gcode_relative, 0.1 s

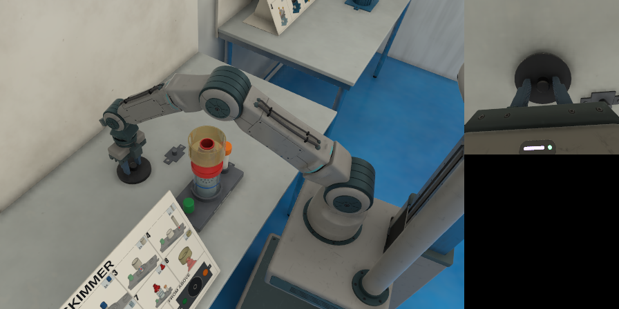R 687 68 787, 0 1 -100, -13 -99 -1, 40. Base. Camera 136 618 1739, 23 -60 -77, -90 -42 6

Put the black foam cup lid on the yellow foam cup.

G91 G1 X-0.2 Y-0.8 Z-0.5 A0.0 B0.0 C0.0 S36.5
